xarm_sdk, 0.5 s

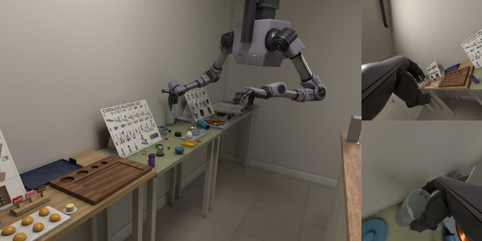R 252 -616 932, 0 0 -100, -47 -88 0, 73, tips 14 4 125, 25 92 126, 5 91 125, -11 40 60, -27 38 54. L 370 280 1144, 67 -2 -74, -72 22 -66, 40, tips 15 -19 124, 23 -74 125, 5 -75 125, -13 -75 122, -34 -75 109. Base. Camera 1277 1230 1393, -50 -83 -26, -86 51 6
right.set_servo_cartesian([252.2, -616.0, 932.3, 179.9, -0.3, -28.2])
right.set_gripper_position(644)
right.move_thumb(14.1, 3.7, 124.9)
right.move_index(24.6, 91.9, 125.6)
right.move_middle(5.0, 90.9, 125.2)
right.move_ring(-11.5, 40.4, 59.7)
right.move_little(-27.2, 37.7, 54.4)
left.set_servo_cartesian([370.1, 279.9, 1144.4, -138.5, 7.6, -100.2])
left.set_gripper_position(358)
left.move_thumb(15.1, -19.0, 124.1)
left.move_index(22.9, -74.3, 125.4)
left.move_middle(5.0, -74.6, 125.3)
left.move_ring(-13.2, -74.7, 121.8)
left.move_little(-33.9, -75.0, 109.5)
base.move(0.0, 0.0, 0.0)

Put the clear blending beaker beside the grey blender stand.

right.set_servo_cartesian([276.7, -502.1, 961.0, 180.1, 0.3, -21.5])
right.set_gripper_position(511)
right.move_thumb(19.1, 46.7, 117.9)
right.move_index(22.6, 68.2, 124.7)
right.move_middle(5.0, 68.9, 121.4)
right.move_ring(-11.5, 41.7, 56.2)
right.move_little(-27.3, 39.1, 51.8)
left.set_servo_cartesian([370.2, 280.5, 1144.5, -138.5, 7.6, -100.2])
left.set_gripper_position(357)
left.move_thumb(15.2, -18.9, 124.1)
left.move_index(22.7, -73.8, 125.3)
left.move_middle(5.0, -74.0, 125.3)
left.move_ring(-13.6, -75.1, 121.7)
left.move_little(-34.0, -75.2, 109.5)
